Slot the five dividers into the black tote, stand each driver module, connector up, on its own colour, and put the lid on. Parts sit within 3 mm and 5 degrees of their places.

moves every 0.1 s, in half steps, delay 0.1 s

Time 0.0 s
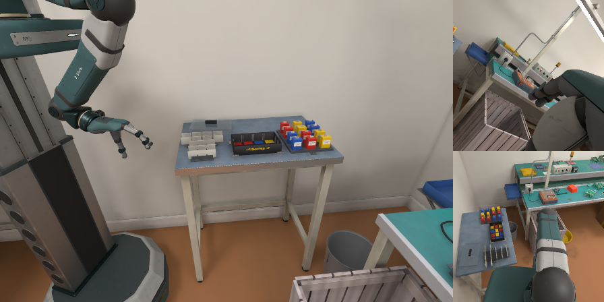C530 R425585409547588491584453472096t515488623i521606624m504606625e435489401

hold
Rm500498500
Ri498500500m500481499
Ri496500500m500456485
Ri495500500m501445462
Rm502459456
Ri498500500m502482469
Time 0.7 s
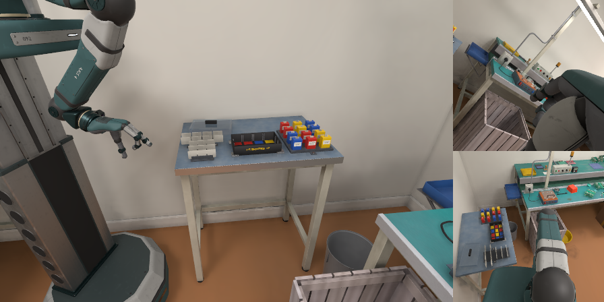C530 R425585409546588491584453472072t515488623i516604624m505545585e435489401

Rm501496487
Rm500499494
Rm500500495
B500500497
B500500489
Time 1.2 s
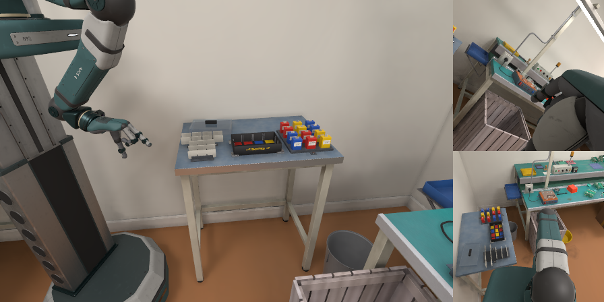C530 R425585408546588490583453472072t515488623i516605624m506544575e435489401

B500500477
B500500465
B500500455
R499500498 B500500446
B500500437
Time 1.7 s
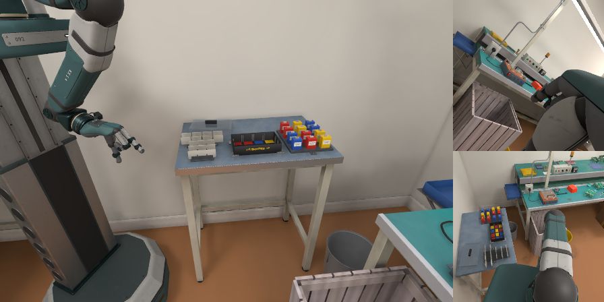C530 R420585395544588483578453458072t515488623i516605624m506544574e431489388

B500500431
B500500426
B500500422
B500500420
R499500498 B500500421
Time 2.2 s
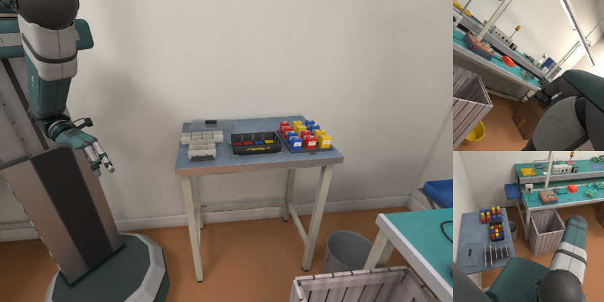C530 R409585376538588472565453440072t515488623i516605624m506544574e416489365

B500500422
B500500426
R500500500500500500500 B500500431
B500500438
B500500445
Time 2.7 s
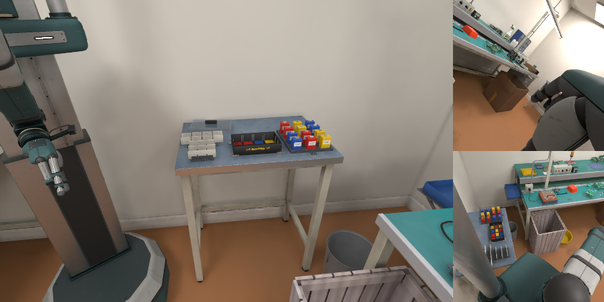C530 R393585360530588463546453425072t515488623i516605624m506544574e396489347

B500500455
B500500465
B500500476
B500500488
R501500502 B503500497
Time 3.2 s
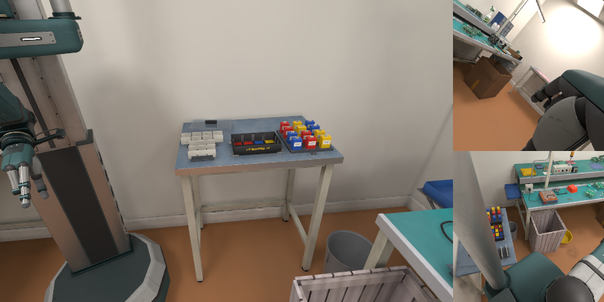C530 R384585354525588460537453420072t515488623i516605624m506544574e387489341

B509500501
R502500499 B519500501
B529500501
B538500500
B545500500
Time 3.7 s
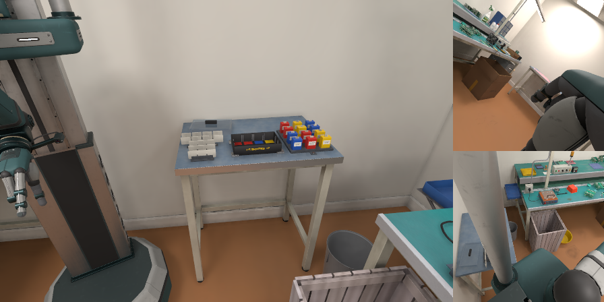C530 R390585344525588460538453420072t515488623i516605624m506544574e392489331

B552500500
B558500500
B564500500
B567500499
B569500499
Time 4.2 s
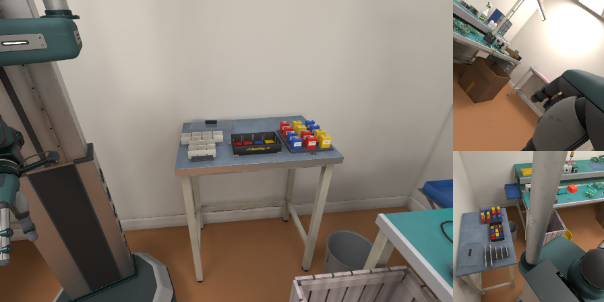C530 R404585315525588460538453420072t515488623i516605624m506544574e406489302

B571500500
B570500500
B568500500
B564500499
B560500500
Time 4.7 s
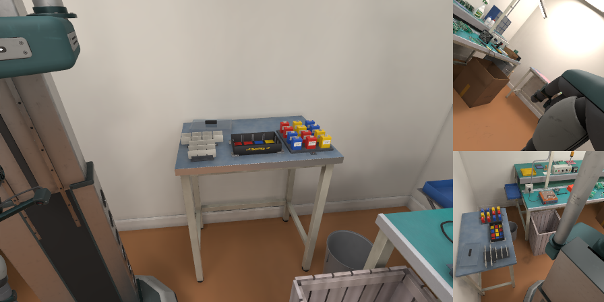C530 R420585282525588460537453420072t515488623i516605624m506544574e422489269

B554500500
B547500500
B539500499
B531500500
B522500500
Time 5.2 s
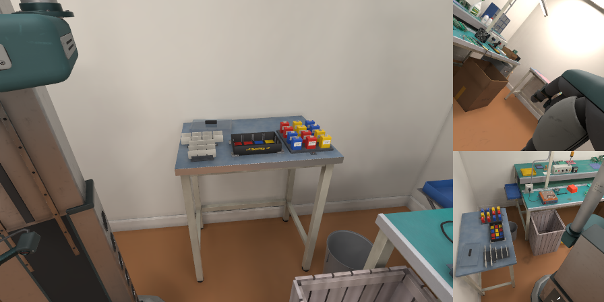C530 R431585259525588460537453420072t515488623i516605624m506544574e432489248

B512500500
B504500501
B500500507
B499500516
B500500525
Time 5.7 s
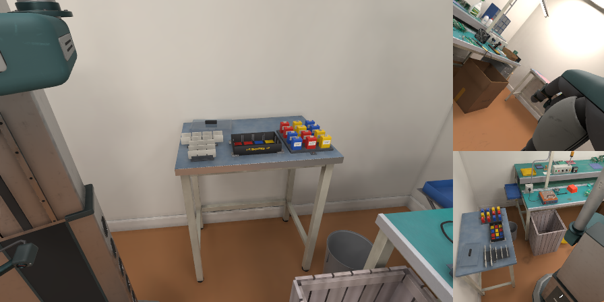C530 R433585259526588461540453421072t515488623i516605624m506544574e435489246

R502500499500500500500 B500500533
B500500541
R501500502 B500500549
B500500556
B500500562
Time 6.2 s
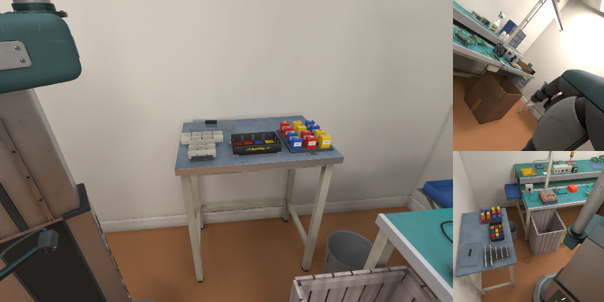C530 R444585267532588465551453428072t515488623i516605624m506544574e449489255

B500500568
B500500573
B500500577
B500500580
B500500582
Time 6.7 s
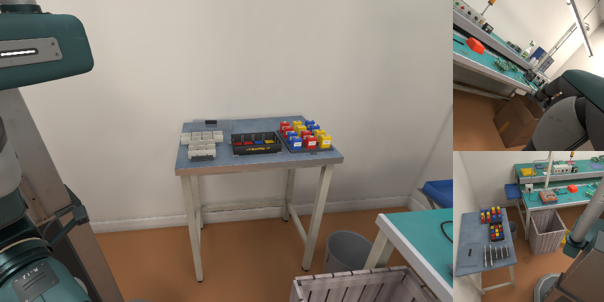C530 R460585285541588475569453445072t515488623i516605624m506544574e467489274

B500500583
B500500583
B500500583
B500500582
B500500580
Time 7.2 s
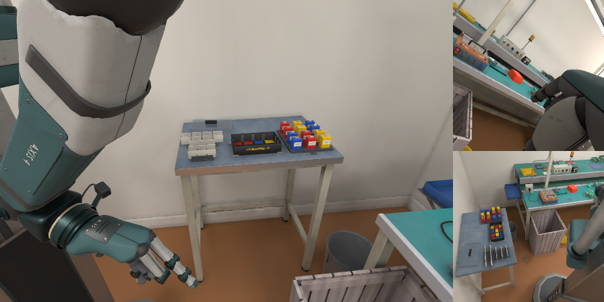C530 R471585311546588490583453471072t515488623i516605624m506544574e481489301

B500500576
B500500571
B500500566
B500500560
B500500554
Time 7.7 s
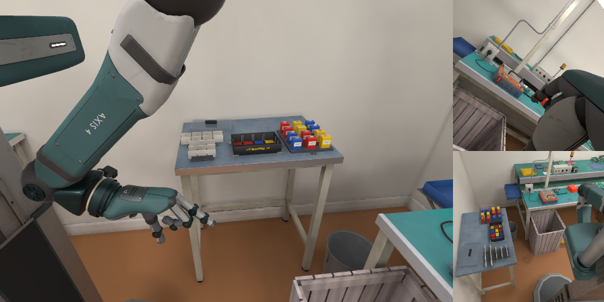C530 R474585333547588502588453493072t515488623i516605624m506544574e486489326

B500500547
B500500539
B500500530
B500500522
B500500514
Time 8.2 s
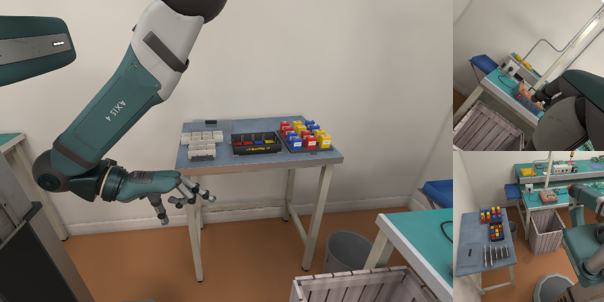C530 R473585343547588508588453503072t515488623i516605624m506544574e486489340

R499500498
hold
hold
hold
R499498506500498500500t500501500i500499500
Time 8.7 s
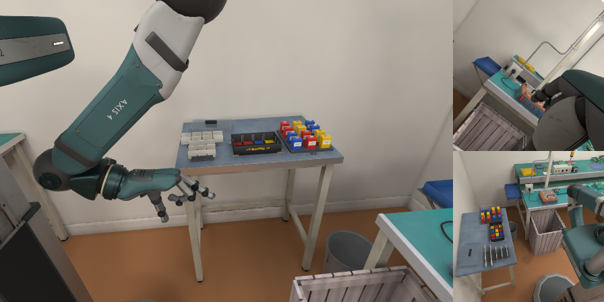C530 R473585343547588508588453504072t515488623i516605624m506544574e485489340

R498484531497486502500t500512501i500489501
R497470560492472503500t500512501i500488501
R498464577490464503500t500515501i500485501
R497462582490464503500t500513500i500486500
R497460582491464502500t500513500i500487500
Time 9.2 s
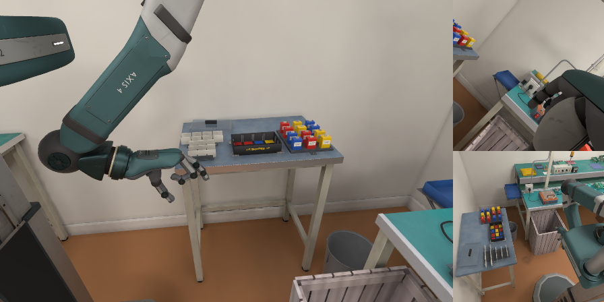C530 R472578358542590513585456528046t515505625i516587625m506544574e484478358

R496460585491464502500t500513500i500488500
R494458589490464503500t500512500i500488500
R494456592490464503500t500510500i500488500
R493454595490464500500t500509500i500488500
R494454599490464500500t500509500i500490500
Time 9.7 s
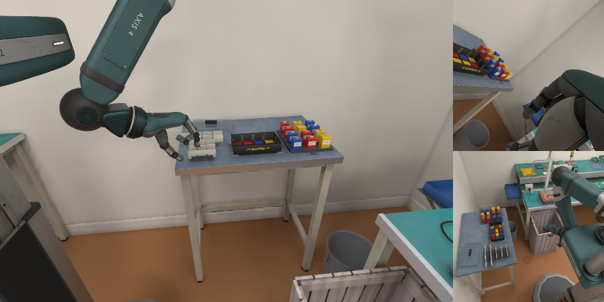C530 R471566385536592517569462561017t515523625i516566625m506544574e472453379

R494454599488466501500t500510500i499495500
R493452600489468498500t500502499i500496499
R493452600489470498500t501514496i502484495m500500498
R493452600489472498500t500503499i500496499m500500501
R493452600489472498500t501515496i502488496m500500498
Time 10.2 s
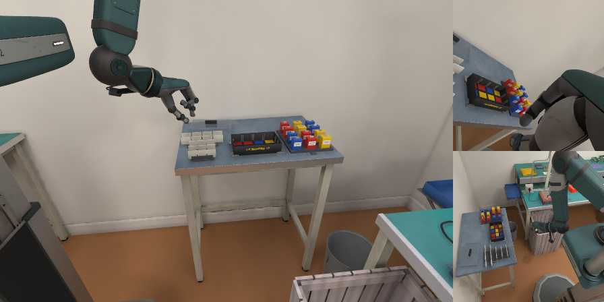C530 R470554409532593516551468580000t516535622i517553623m506544573e452427387

R493452600490474497500t499497502i498508503m500500501
R491452602490476497500t500503499i500497499m500500499
R490452600490476497500t499493503i498509503m500500501
R490452600490478497500i499506501m500500501
R491452599490478497500
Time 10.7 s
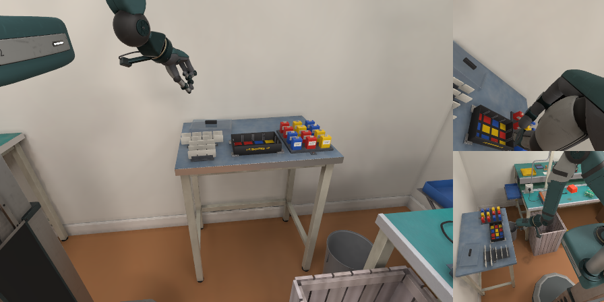C530 R468541438532594514528477593004t515533625i516560625m506544574e437412385

R493452600489480496500t500499500
R491454602489480496500
R490454600490480497500
R490452600492482496500
R491452599492482496500
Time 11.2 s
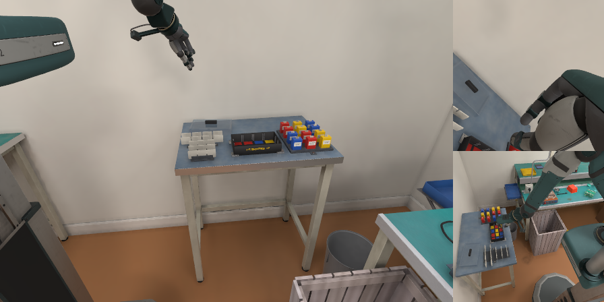C530 R466528464533594511510485598005t515533624i515561625m506544574e429408385

R491454599491482494500
R491454599491482494500
R489456593492484496500
R493472558
R496490521
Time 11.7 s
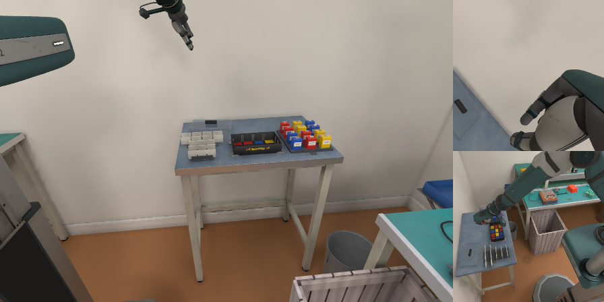C530 R465519485535593508498492600005t515533624i515561625m506544574e426412390

hold
hold
hold
R500504500
R500510500e500510500
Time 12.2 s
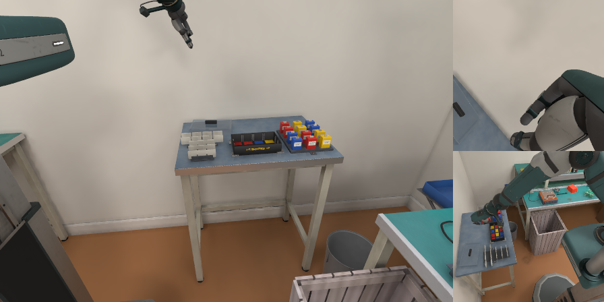C530 R465519485535593509498492600005t515533624i515561625m506544574e426412391

R502518499e499520498
R500526500e499528498
R500534500e499534498
R499542498e500540500
R500548497e501544502
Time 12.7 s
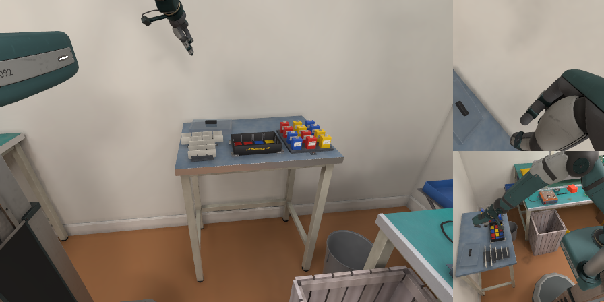C530 R465527485535593509498492600005t515533624i515561625m506544574e426420391

R502550499e502546503
R500548500e501546502
R500544500e500544500
R500540500e500542500
R500540500e500542500
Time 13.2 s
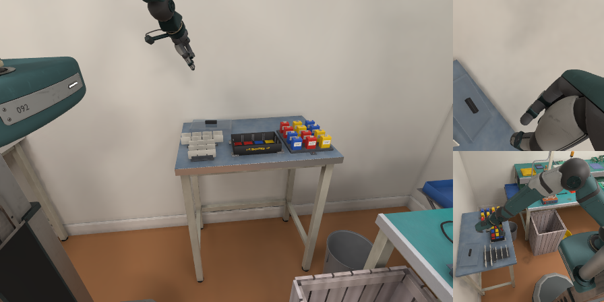C530 R465540485535593509498492600005t515533624i515561625m506544574e426432391

R500542500e500542500
R500540500e500542500
R500540500e500542500
R499544498e500542500
R499542498e500542500
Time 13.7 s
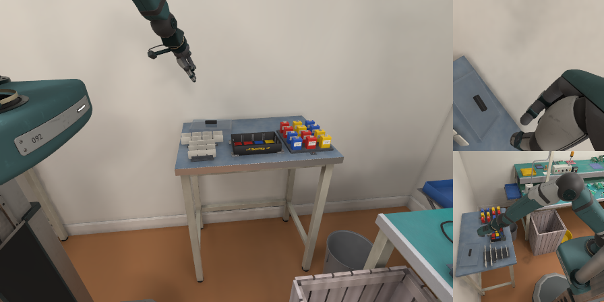C530 R465553485535593509498492600005t515533624i515561625m506544574e426444391

R500540500e500540500
R500538500e500540500
R502538499e500540500
R502538499e499540498
R500542500e500542500
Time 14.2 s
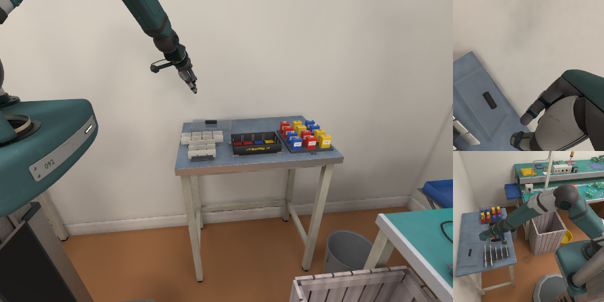C530 R465562485535593509498492600005t515533624i515561625m506544574e426455391

R500542500e500542500
R500542500e500542500
R500542500e500542500
R499540498e500542500
R499540498e500542500
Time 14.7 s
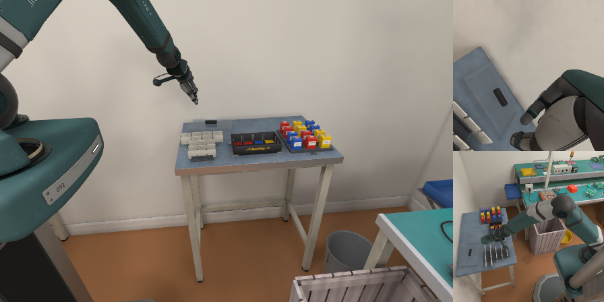C530 R465573485535593509498492600005t515533624i515561625m506544574e426466391

R500542500e500542500
R500542500e500542500
R500542500e500542500
R500542500e500542500
R500540500e500542500
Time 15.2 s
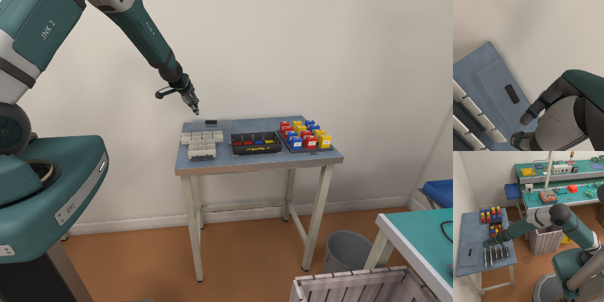C530 R465585485535593509498492600005t515533624i515561625m506544574e426477391

R502542499e500542500
R502542499e500542500
R499540498e500542500
R500534500e498538497
R500528500e498536494
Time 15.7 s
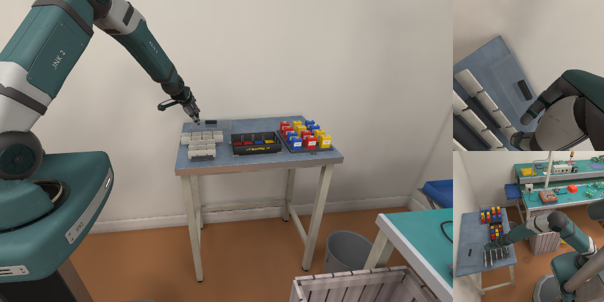C530 R465596485535593509498492600005t515533624i515561625m506544574e426488391

R500520500e498526497
R499514498e500514500
hold
hold
hold
